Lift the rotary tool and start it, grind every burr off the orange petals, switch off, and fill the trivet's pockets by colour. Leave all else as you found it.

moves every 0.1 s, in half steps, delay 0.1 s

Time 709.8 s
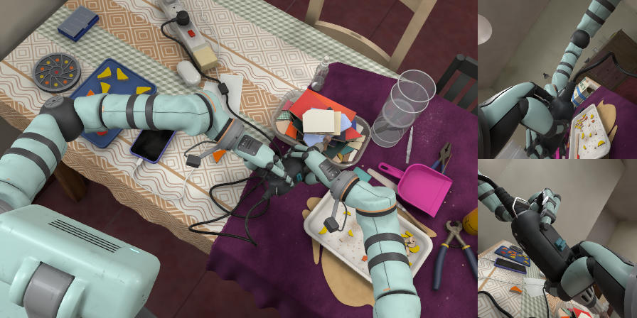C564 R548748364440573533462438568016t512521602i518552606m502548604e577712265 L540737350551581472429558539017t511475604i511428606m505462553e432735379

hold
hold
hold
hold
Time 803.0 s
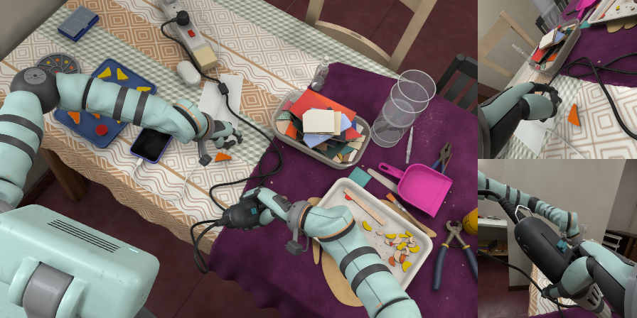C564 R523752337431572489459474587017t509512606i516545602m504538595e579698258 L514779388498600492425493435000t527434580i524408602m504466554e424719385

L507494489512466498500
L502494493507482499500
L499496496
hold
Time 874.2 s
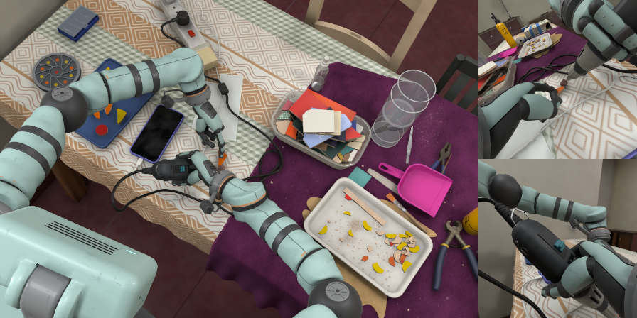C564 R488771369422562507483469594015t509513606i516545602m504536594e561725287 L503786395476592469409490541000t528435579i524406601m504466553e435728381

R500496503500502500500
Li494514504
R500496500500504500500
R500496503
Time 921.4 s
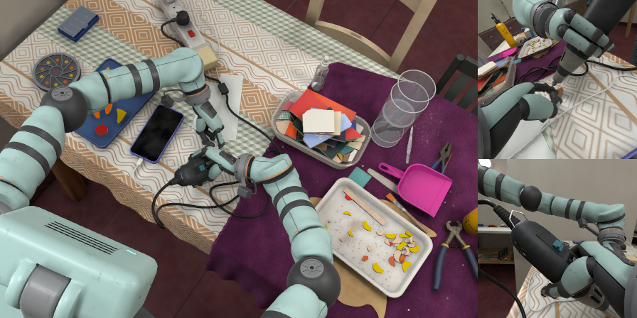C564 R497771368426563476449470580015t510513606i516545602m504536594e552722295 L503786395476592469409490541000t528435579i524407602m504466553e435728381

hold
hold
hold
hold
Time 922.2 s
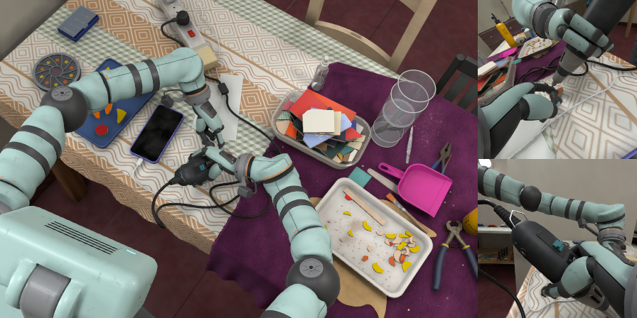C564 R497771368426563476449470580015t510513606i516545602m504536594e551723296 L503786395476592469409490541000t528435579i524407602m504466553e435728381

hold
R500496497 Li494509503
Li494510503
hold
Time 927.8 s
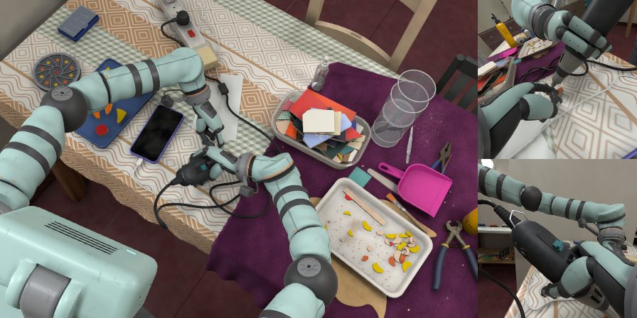C564 R497771368426563476448469579015t510513606i516545602m504536594e551723296 L503786395476592469409490541000t528435579i524408602m504466553e435728381

hold
R500496500
hold
hold
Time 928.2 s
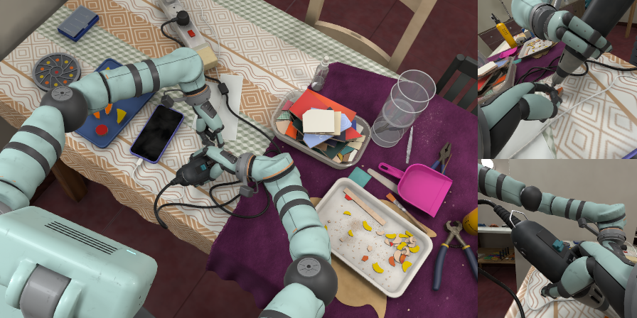C564 R497771368426563476448469579015t510513606i516545602m504536594e550723296 L503786395476592469409490541000t528435579i524408602m504466553e435728381

R500496500500500500500
hold
hold
hold
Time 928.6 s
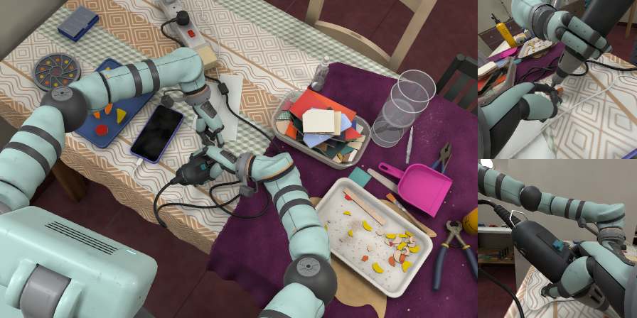C564 R497771368426563476448469580015t510513606i516545602m504536594e550723296 L503786395476592469409490541000t528435579i524408602m504466553e435728381

hold
R500496500500500500500
hold
hold
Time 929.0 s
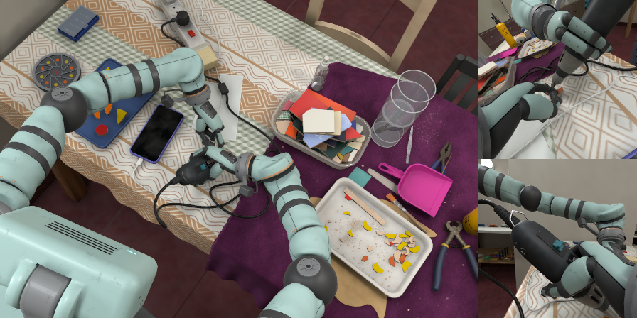C564 R497771369426563476448469580015t510513606i516545602m504536594e550723296 L503786395476592469409490541000t528435579i524408602m504466553e435728381

hold
hold
Li494512503
hold
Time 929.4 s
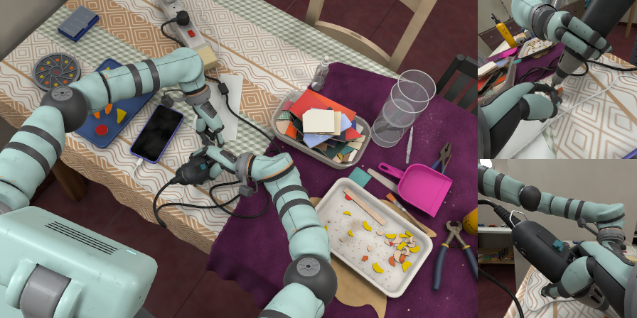C564 R497771369426563476448469580015t510513606i516545602m504536594e550723296 L503786395476592469409490541000t528435579i524408602m504466553e435728381

R500496500500500500500
hold
hold
hold
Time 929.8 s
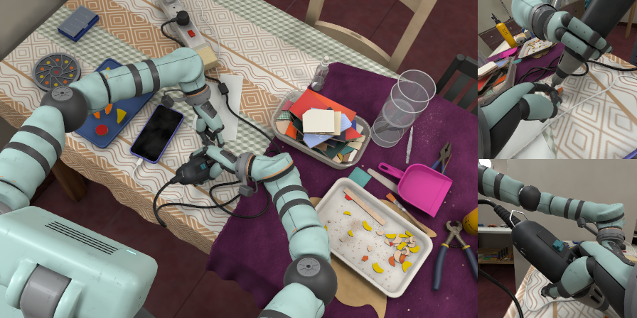C564 R497771369426563476449469580015t510513606i516545602m504536594e550723296 L503786395476592469409490541000t528435579i524408602m504466553e435728381

hold
R500496500 Li493511502
hold
R500496500500500500500
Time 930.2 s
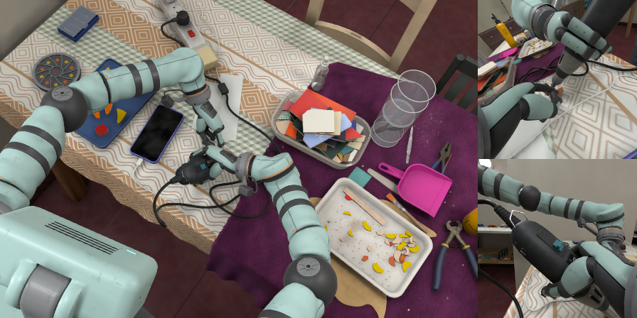C564 R497771369426563476449469580015t510513606i516545602m504536594e550723296 L503786395476592469409490541000t528435579i524408602m504466553e435728381

hold
hold
R500496500502500499500
Li493511503
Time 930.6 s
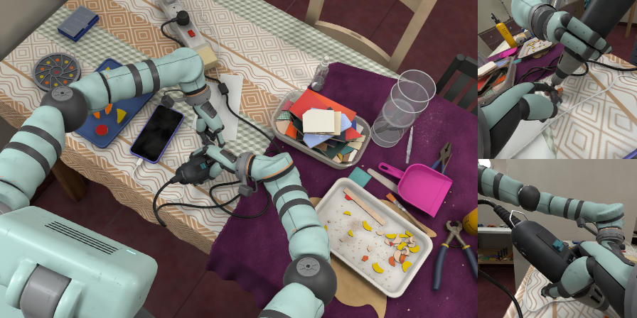C564 R497771369426562476449469580015t510513606i516545602m504536594e550723296 L503786395476592469409490541000t528435579i524408601m504466553e435728381

R499494498500500500500 Li493511504
hold
R500496500
hold
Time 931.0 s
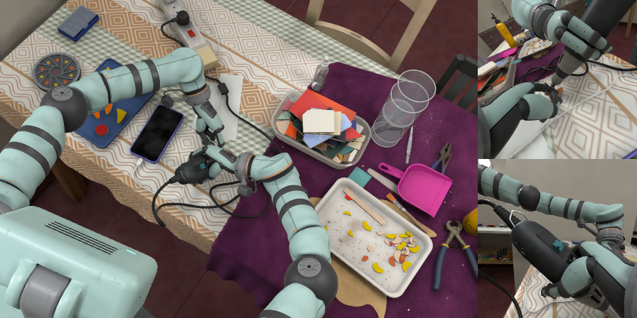C564 R497771369426563477449469580015t510513606i516545602m504536594e550723296 L503786395476592469409490541000t528435579i524408602m504466553e435728381

hold
R502496499500500500500
hold
hold
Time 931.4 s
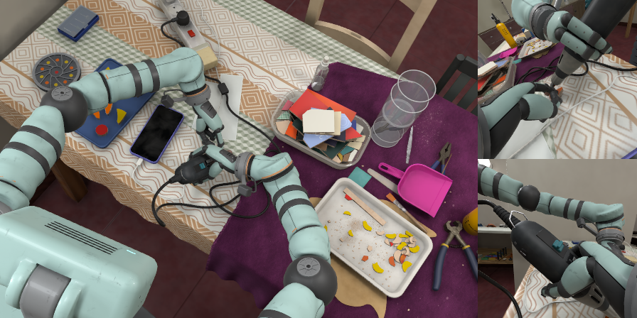C564 R497771369426563477449469580015t510513606i516545602m504536594e550723296 L503786395476592469409490541000t528435579i524408602m504466553e435728381

R500496500
hold
hold
hold
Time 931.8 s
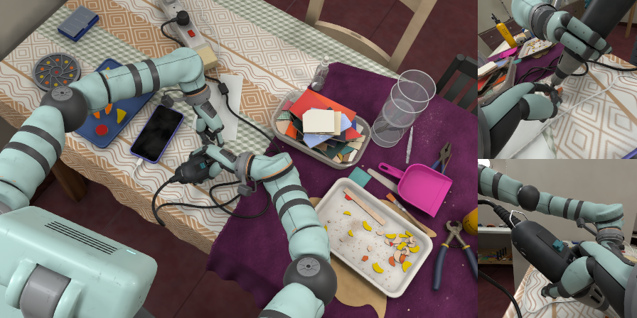C564 R497771369426563477449469580015t509513606i516545602m504536594e550723296 L503786395476592469409490541000t528435579i524408602m504466553e435728381

hold
hold
R500496500500500500500
hold
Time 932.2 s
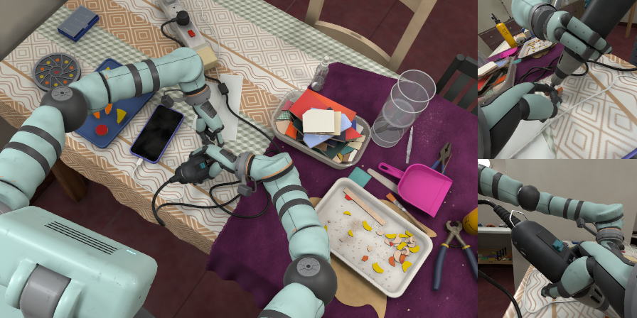C564 R497771369426563477449469581015t509513606i516545602m504536594e550723296 L503786395476592469409490541000t528435579i524408602m504466553e435728381

hold
hold
Li494512503
hold
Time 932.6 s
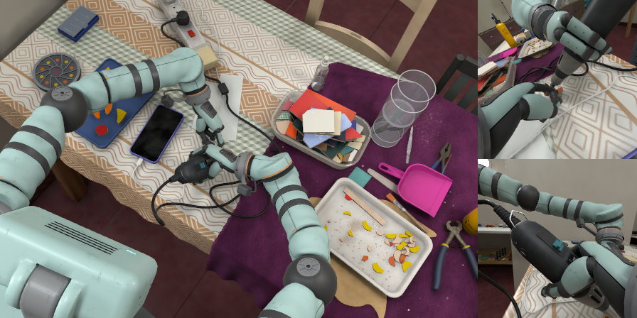C564 R497771369425563477450469581015t509513606i516545602m504536594e550723296 L503786395476592469409490541000t528435579i524408602m504466553e435728381

hold
hold
R500496500 Li493511502
hold
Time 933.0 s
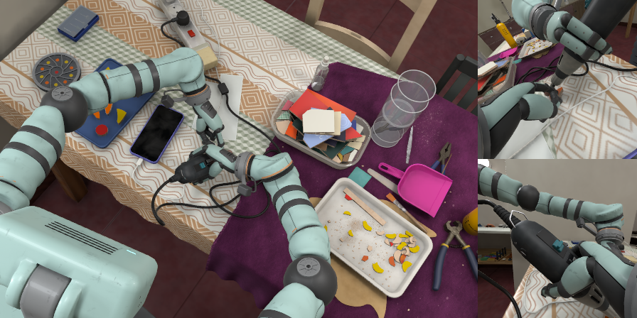C564 R497771369425563477450469581015t509513606i516545602m504536594e550723296 L503786395476592469409490541000t528435579i524408602m504466553e435728381

hold
hold
hold
hold
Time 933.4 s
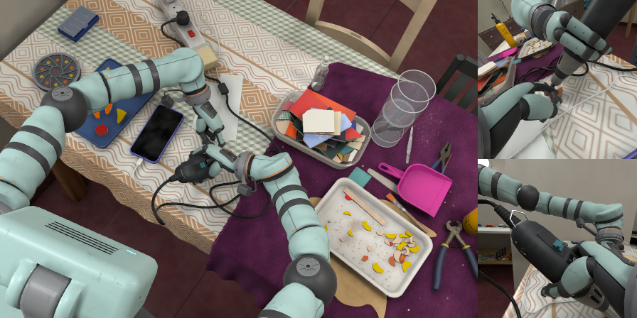C564 R497771370425563477450469581015t510513606i516545602m504536594e550723296 L503786395476592469409490541000t528435579i524408601m504466553e435728381

R500498500 Li494511503
hold
Li494511504
hold
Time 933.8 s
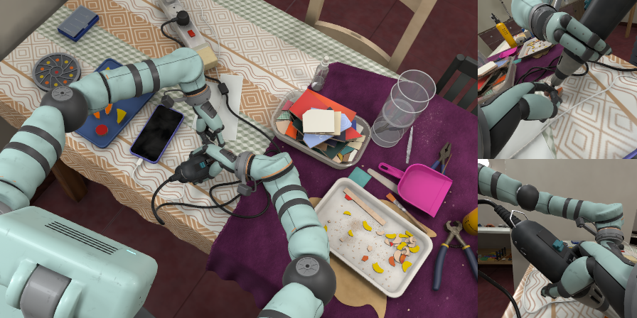C564 R497771370425563477450469581015t510513606i516545602m504536594e550723296 L503786395476592469409490541000t528435579i524408601m504466553e435728381

Li493512504
hold
hold
hold
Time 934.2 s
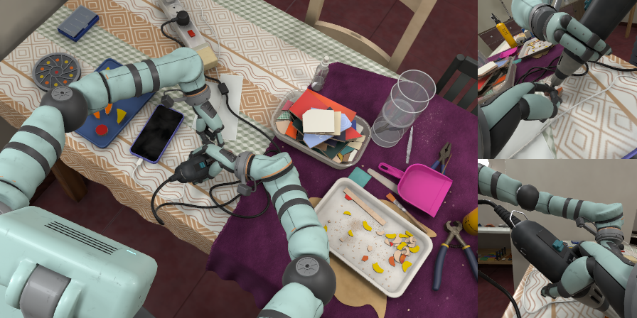C564 R497771370425563477450469581015t510513606i516545602m504536594e550723296 L503786395476592469409490541000t528435579i524408602m504466553e435728381

hold
R500496500
hold
hold
